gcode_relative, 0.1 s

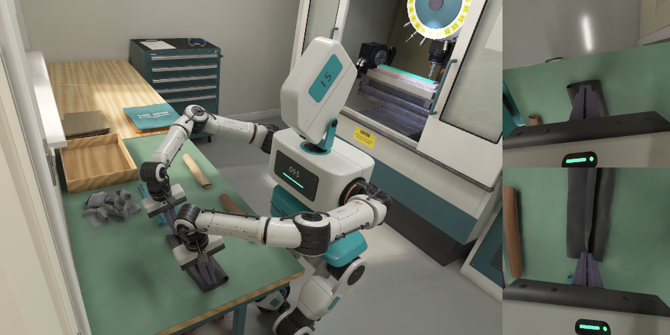R 486 -180 31, -26 2 -97, 96 -9 -26, 3. L 490 62 29, -25 2 -97, 96 -9 -25, 3. Base. Camera 850 662 837, -53 -67 -51, -81 58 8

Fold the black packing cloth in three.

T1 G91 G1 X0.5 Y0.1 Z0.0 A0.0 B0.0 C0.0 S2.2
T2 G91 G1 X1.1 Y0.0 Z-0.1 A0.0 B0.2 C0.0 S0.9
